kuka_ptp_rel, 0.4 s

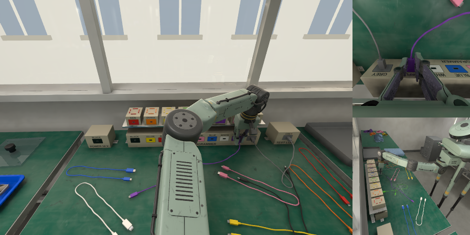R joints -21 103 98 64 -97 -83 -59, 893 -119 63, 15 4 -99, -28 96 -1, 16. Torso joints 596. Base. Camera 243 22 567, 82 21 -54, 25 -97 0

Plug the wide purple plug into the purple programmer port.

PTP_REL {A1 0.12, A2 0.07, A3 0.10, A4 0.04, A5 0.10, A6 -0.20, A7 0.09}
GRIP(31.2)
SET_base({forward -0.4, left 0.0, turn_left -0.01})
